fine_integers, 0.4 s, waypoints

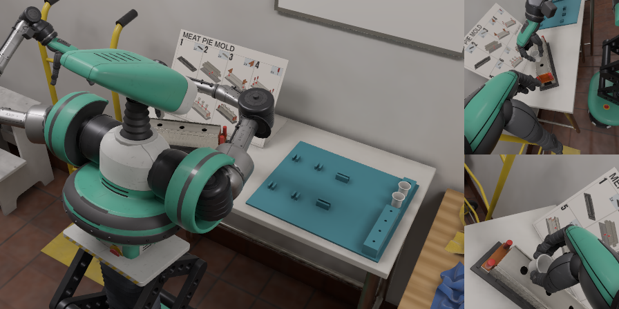R 393 245 130, 0 0 -100, 81 59 0, 20, tips 15 27 125, 24 61 125, 6 63 125, -10 42 57, -21 42 52. L 245 461 229, -19 -15 -97, -62 78 0, 96, tips 15 12 123, 21 -106 124, 4 -106 125, -13 -107 122, -28 -104 102. Base. Camera -648 -762 1105, 64 44 -63, 58 -82 2
39252,24455,13025,14293,27963,10,1956,1466,2738,12475,2360,6060,12523,609,6329,12535,-1012,4225,5735,-2142,4163,5187,24482,46146,22872,9579,-27457,1177,9600,1511,1202,12308,2107,-10569,12422,400,-10624,12529,-1251,-10687,12156,-2813,-10444,10218,0,0,0

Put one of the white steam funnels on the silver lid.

39179,24796,11666,14294,27969,15,450,1439,3483,12326,2340,5947,12453,590,5752,12332,-1016,4232,5791,-2137,4119,5217,24477,46108,22885,9580,-27456,1171,9600,1511,1199,12309,2107,-10569,12422,400,-10624,12529,-1251,-10687,12156,-2813,-10443,10218,1,3,1
